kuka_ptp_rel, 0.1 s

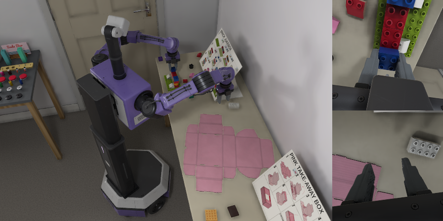R joints 133 32 20 91 116 66 -66, 547 -308 93, 0 -1 -100, 94 -35 0, 47. L joints 89 37 86 94 -59 -104 -30, 526 134 84, 0 0 -100, -87 50 0, 30. Torso joints 687. Base. Camera -523 -1130 1479, 41 53 -74, 76 -65 -5

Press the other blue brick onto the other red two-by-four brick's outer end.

R: PTP_REL {A1 -0.06, A2 -0.04, A3 0.03, A4 -0.09, A5 0.02, A6 0.04, A7 -0.04}
L: PTP_REL {A1 -0.28, A2 -0.06, A3 -0.13, A4 -0.12, A5 -0.39, A6 0.39, A7 -0.23}
L: GRIP(0.3)
